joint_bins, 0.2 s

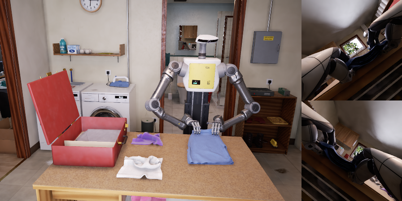R joints 37 33 -113 103 -63 -94 121, 433 -40 6, 76 19 -62, 60 15 79, 2, tips 19 48 128, 24 66 134, 6 67 133, -11 67 131. L joints 4 38 -70 104 -87 -57 115, 433 82 5, 77 -19 -61, -59 15 -79, 1, tips 19 -51 128, 25 -68 135, 6 -68 134, -11 -66 132. Torso joints 764. Base. Camera 2144 -264 729, -96 -8 -27, -9 100 1

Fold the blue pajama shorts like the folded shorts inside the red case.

128 128 128 130 128 127 127 0 128 129 128 128 126 127 128 125 128 128 126 128 128 128 128 129 128 128 127 0 128 126 127 128 130 127 128 130 128 128 129 128 128 128 128 128
